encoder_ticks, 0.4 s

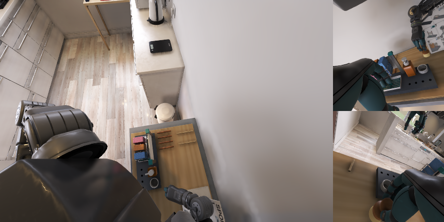R joints -20 45 -40 128 -124 74 100, 108 -115 116, -5 1 -100, -58 81 4, 22, tips 15 28 124, 25 65 126, 6 65 125, -10 41 56. L joints -41 56 -108 121 -102 -98 112, -149 163 243, 19 -9 -98, -97 11 -20, 52, tips 15 -13 125, 23 -81 126, 7 -80 125, -10 -40 66. Torso joints 707. Base. Camera 197 45 887, 25 30 -92, 77 -64 0
1820,2565,1588,3503,641,2886,3183,22,15,28,124,25,65,126,6,65,125,-10,41,56,1583,2687,814,3421,888,931,3320,52,15,-13,125,23,-81,126,7,-80,125,-10,-40,66,707,0,0,2048

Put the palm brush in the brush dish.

1916,2437,1433,3493,608,3041,3153,7,17,44,120,23,55,123,6,60,123,-10,43,56,1583,2687,814,3420,888,931,3320,52,15,-13,125,23,-80,126,7,-80,125,-10,-40,66,707,0,0,2048
